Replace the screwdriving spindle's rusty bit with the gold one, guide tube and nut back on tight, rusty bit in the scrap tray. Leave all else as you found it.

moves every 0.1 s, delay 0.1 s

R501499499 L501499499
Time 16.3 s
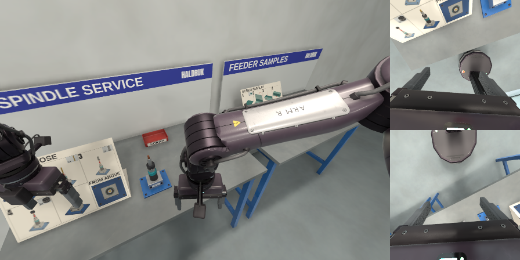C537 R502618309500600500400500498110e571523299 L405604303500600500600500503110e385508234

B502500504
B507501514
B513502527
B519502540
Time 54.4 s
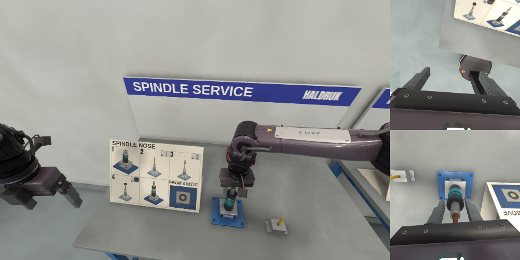C537 R535643333500600500400500502044e594548297 L405604303500600500600500503110e385508234

R501499499500499500462
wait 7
R501498499
hold
hold
R501498499501478500500e496492501
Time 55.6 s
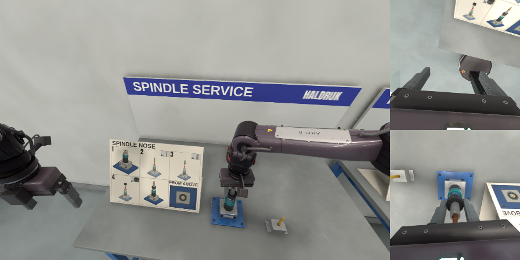C537 R535643333500600499400500501037e594548297 L405604303500600500600500503110e385508234

R501498499501455500500
R501498499500447500500
R501498499500447500500e493490502
R501498499500447500500
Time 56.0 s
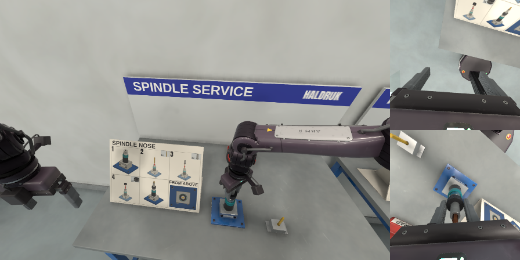C537 R535643333500600500420499440037e593545297 L405604303500600500600500503110e385508234

R501498499501447500500
R501498499501447500500e493489501
R501498499500447500500
R501498499500447500500
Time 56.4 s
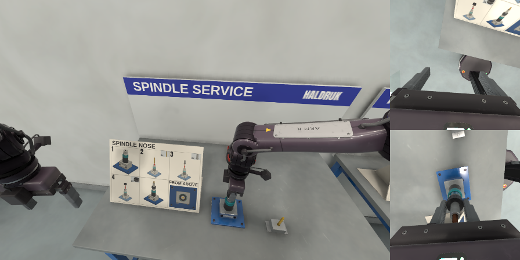C537 R535643333500600500489499401037e591540297 L405604303500600500600500503110e385508234

R501497499501446500500e491488501
R501497499501447500500e497494500
R501497499501447500500
R501497499501447500500e497499501
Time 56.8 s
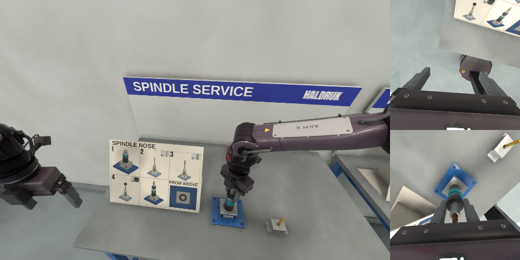C537 R535643333500600499565500424037e589537297 L405604303500600500600500503110e385508234

R501497499501447500500
R501497499500447500500e500503501
R501497499500447500500
R501497499500446501500e499498500
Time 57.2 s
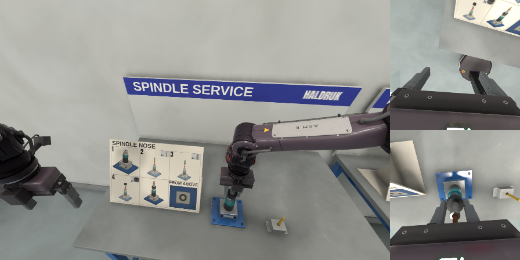C537 R535643333500600500600500497037e589536297 L405604303500600500600500503110e385508234

R501497499500446501500e500500500
R501497499500447500500e500500500
R501497499500447500500e502502500
R501497499500447501500
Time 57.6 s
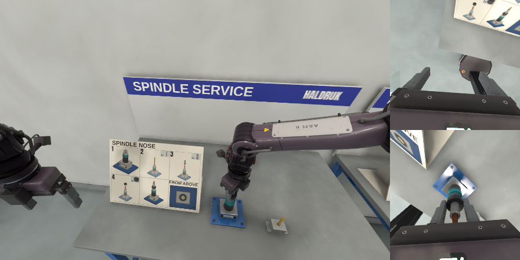C537 R535642333500600500570500571037e589536297 L405604303500600500600500503110e385508234

R501497499500447500500e498499501
R501497499500447500500
R501497499500447500500e501501500
R501497499500447500500
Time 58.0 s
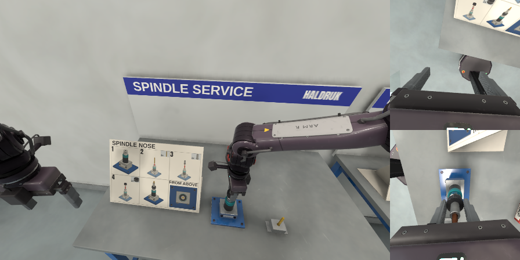C537 R535643333500600500496500600037e589536297 L405604303500600500600500503110e385508234

R501496499500450500500
R501498498500469500500
R501500498500490500500
hold
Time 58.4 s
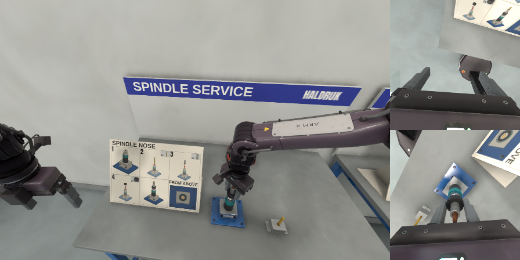C537 R535642333500600500441500581037e588534297 L405604303500600500600500503110e385508234

hold
R501501499
R501502498500500500514
R501501499500500500508
R501500499
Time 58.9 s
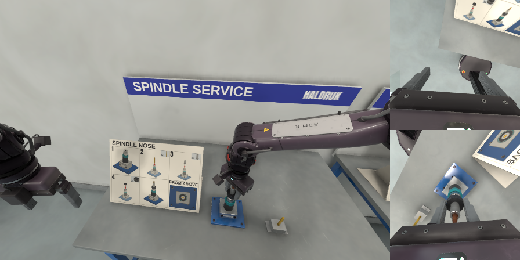C537 R535642333500600500441500581037e588534297 L405604303500600500600500503110e385508234

hold
hold
hold
hold
R500494499
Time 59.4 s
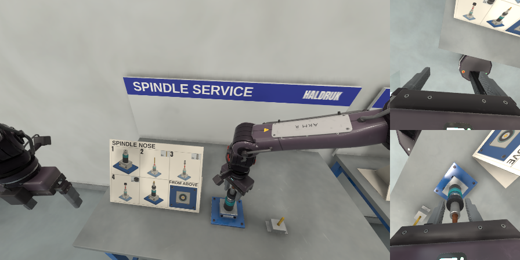C537 R535643333500600500441500581045e588534297 L405604303500600500600500503110e385508234

R501488499
R501487498
R501489498
R501493499
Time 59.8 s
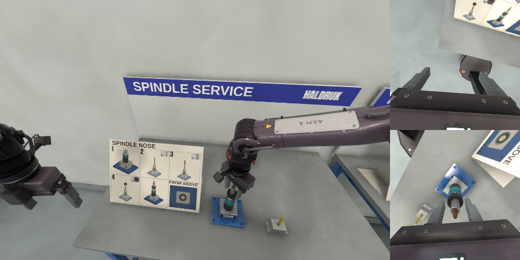C537 R535638333500600500441500581045e589533296 L405604303500600500600500503110e385508234

hold
hold
R501500499500500500460
R501500499500500500460
R501500499500500500460
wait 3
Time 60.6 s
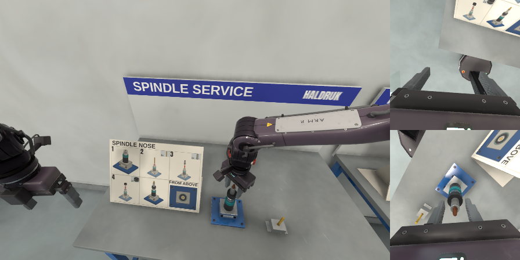C537 R535637333500600500441501581045e589532296 L405604303500600500600500503110e385508234

hold
R501499499500500500460
R501499499500500500472
hold
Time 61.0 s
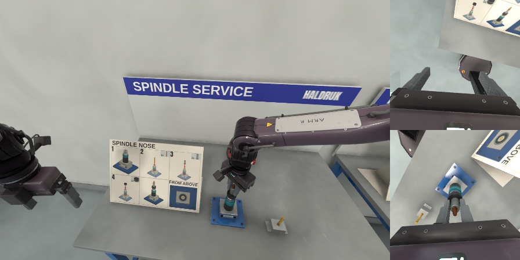C537 R535637333500600499441501581017e589532296 L405604303500600500600500503110e385508234

hold
hold
R501494498
R501488498
R501480499501503500500
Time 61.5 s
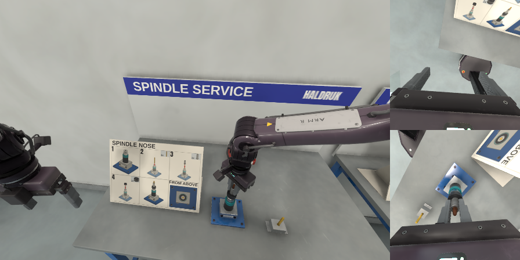C537 R535636333500600499441501581016e589531295 L405604303500600500600500503110e385508234

R500471499501505500500
R500461499500507501500
R502456497500509501500
R509463485500512500500
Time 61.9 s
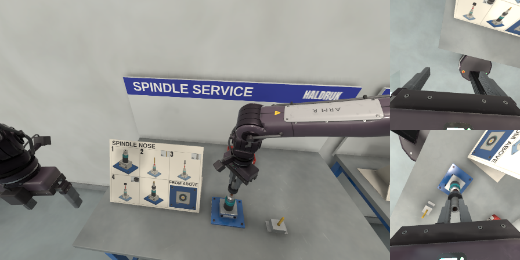C537 R534624333500600500447500585016e591526292 L405604303500600500600500503110e385508234

R516477472499515499500
R521493464499516500500
R522507463500516500500
R518520470500517500500e520512488
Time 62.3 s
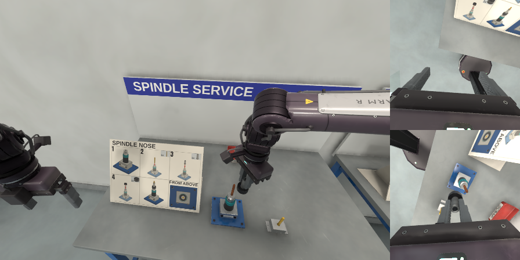C537 R540613323500600500467500594016e600524283 L405604303500600500600500503110e385508234

R513529478500517500500e512513495
R509534483500517500500
R507536485500517500500
R507536486500517500500
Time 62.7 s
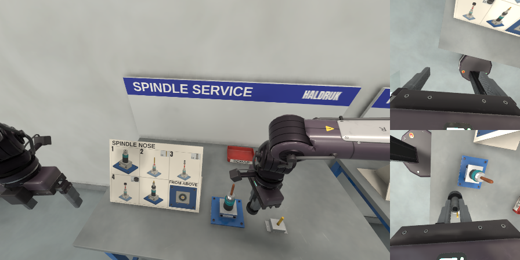C537 R546626312500600500493500600016e607531280 L405604303500600500600500503110e384508235

R507536485500517501500
R508538486500517501500e507527502
R507540488500517500500e507534503
R505544491500517500500e503536505
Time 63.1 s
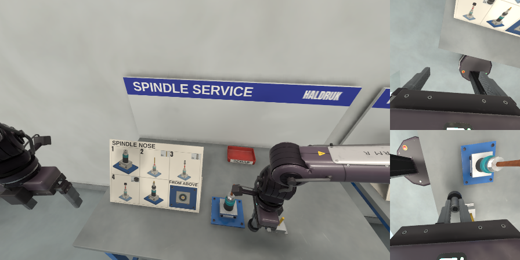C537 R549643306500600500519500598016e611541281 L405604303500600500600500503110e385508234

R503546494500516500500e501538505
R501542497501513500500
R500535498501510500500
R500524498500506500500
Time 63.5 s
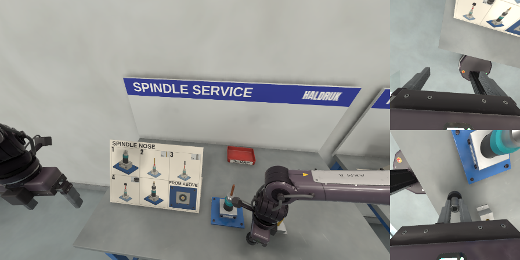C537 R551664304500600500542500591016e611557283 L405604303500600500600500503110e384508235

R500515499500503501500
R500510499
R501508499501500500516
hold
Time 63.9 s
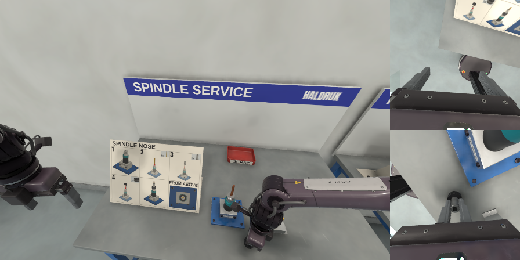C537 R551672303500600500548501588016e610561284 L405604303500600500600500503110e384508235

R500501499500500500500
hold
R500499499
hold
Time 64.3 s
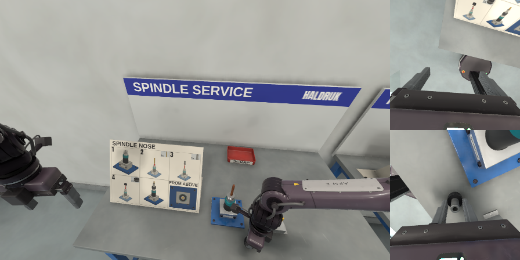C537 R551674303500600500548500588032e609562284 L405604303500600500600500503110e384508235

hold
hold
R500491499
R500481500500501500490
R500470501500503500500
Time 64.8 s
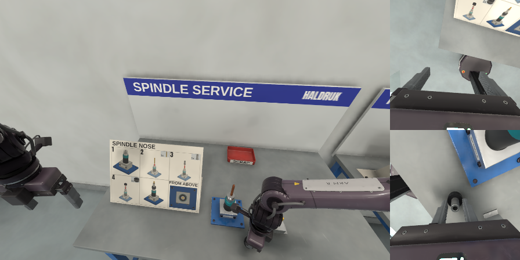C537 R551672303500600500548500588032e610561284 L405604303500600500600500503110e384508235

R499463502500506500500
R497466505500511500500
R496471507500516500500e496488503
R495474508500518500500e497487503
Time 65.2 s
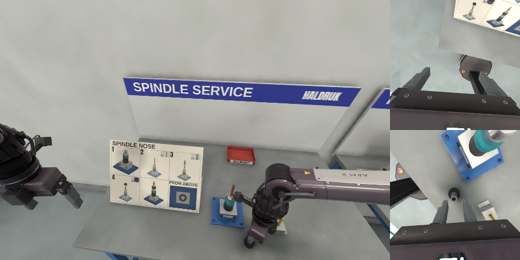C537 R550658305499600500557500582023e612556282 L405604303500600500600500503110e384508235

R495474508500518500500
R495473508499518500500
R496474508499518500500
R496474508500518500500e493482504
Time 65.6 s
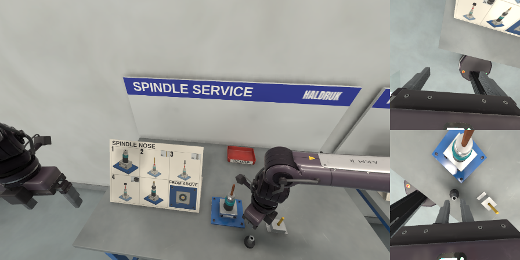C537 R547645309499600500578501563022e611550282 L405604303500600500600500503110e385508234

R495473508500517499500e491473505
R495473508500517499500e491475504
R495474508500518500500e491477502
R495474509500518500500e492478501
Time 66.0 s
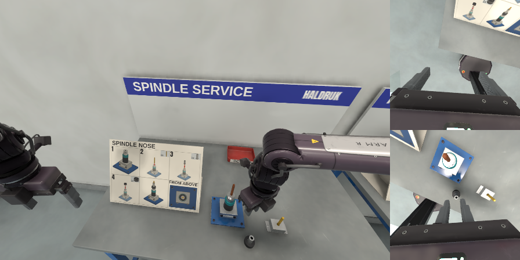C537 R545633313500600500592500540022e608541283 L405604303500600500600500503110e385508234

R495476510500518500500e489478502
R491480516500518500500e485480506
R487486523500517500500e480486512
R483492530500517500500
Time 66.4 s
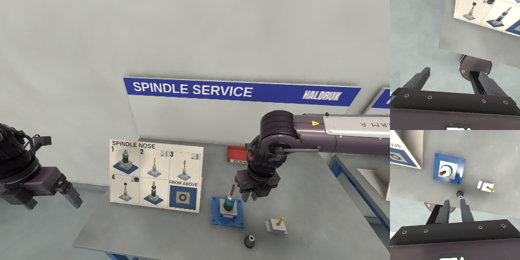C537 R542623319500600500599500512022e603531284 L405604303500600500600500503110e384508235

R481500533500517500500
R487517524500512500500
R494531511500505500500
R499530502501502500500
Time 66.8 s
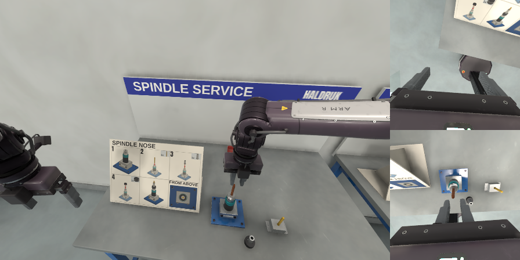C537 R535624332500600499599500488022e593531292 L405604303500600500600500503110e385508234

R502520499
R502509498
hold
hold
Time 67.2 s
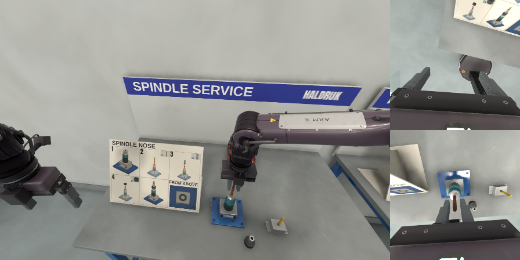C537 R535634333500600500599500486022e592536295 L405603303500600500600500503110e385508234

R500499500500499501478
hold
R501500499500500500500
hold
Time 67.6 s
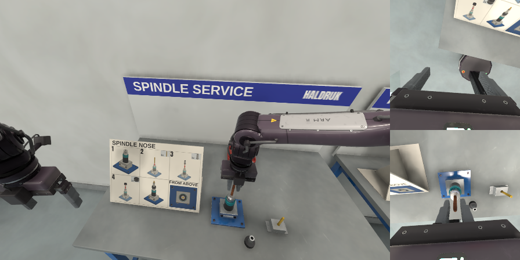C537 R535634333500600500599500487022e592536295 L405604303500600500600500503110e385508234

R501499498
hold
hold
hold
R501492499
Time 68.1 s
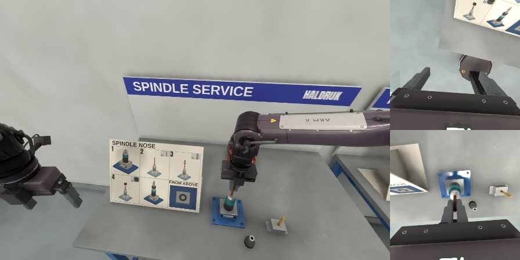C537 R535634333500600500599500487007e592536295 L405604303500600500600500503110e385508234

R501483499
R503475504502500500500e500486495
R507474513505500500500
R513492527510500499500
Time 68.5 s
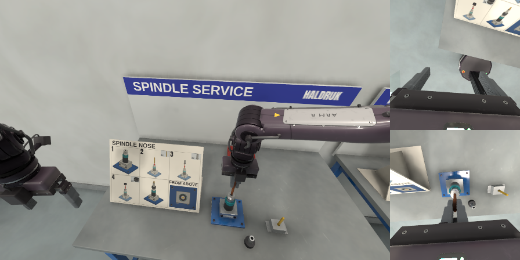C537 R535627334500600501599500487007e593533293 L405604303500600500600500503110e385508234

R519512540515499498500
R522521546516499498500
R522523547517499499500
R521522546518499499500e506522503
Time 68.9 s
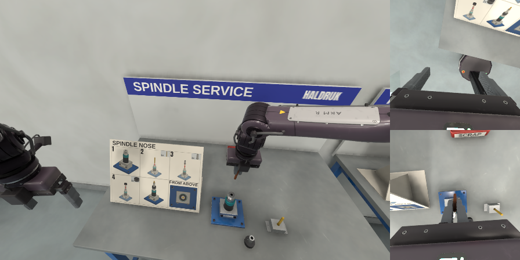C537 R542630350502598520599500488007e594534293 L405604303500600500600500503110e385508234

R521521545518500498500e506524503
R521521545517500498500e502521504
R521521545517499499500e503524503
R520521545518499499500e503529503
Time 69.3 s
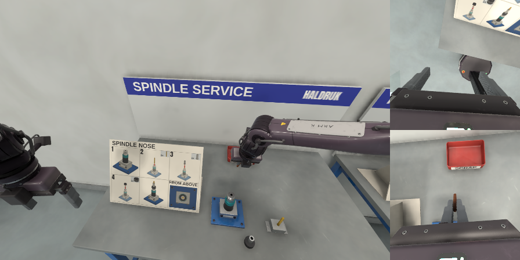C537 R551639371505590544599500489007e596543294 L405604303500600500600500503110e384508234

R521521545518499498500e500530504
R521521545517499498500e497533503
R521520544517499499500
R520519541517499499500
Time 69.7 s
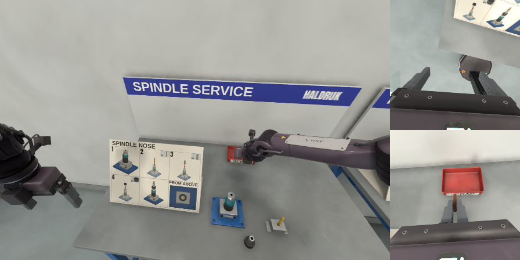C537 R560649391506576565600500491007e597556295 L405604303500600500600500503110e384508234

R517516537516499499500
R512512527512499499500e487529504
R507507516507500499500e490523502
R504503506504500500500
